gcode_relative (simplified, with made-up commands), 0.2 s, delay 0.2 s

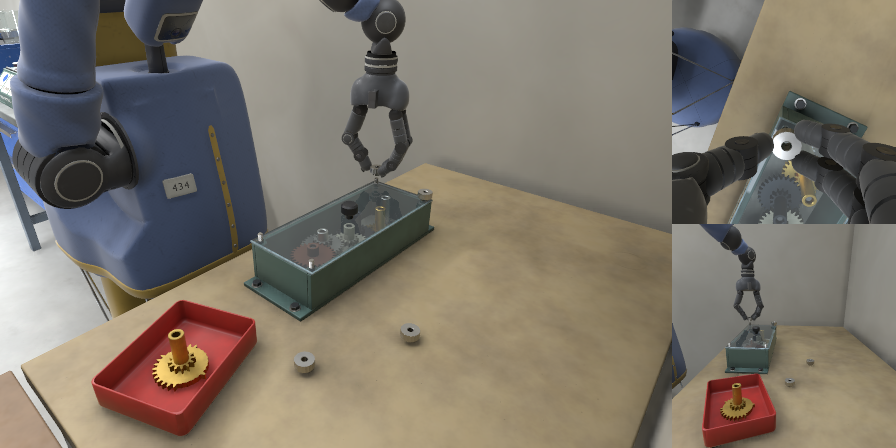R 476 205 943, 0 0 -100, 93 36 0, 17, tips 0 -21 176, 15 18 178, -15 18 178. Base. Camera 1000 -501 1283, -58 65 -48, 74 67 0

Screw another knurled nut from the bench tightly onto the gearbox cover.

G91 G1 X-0.5 Y0.2 Z0.2 A0.0 B0.0 C0.0 S2.0
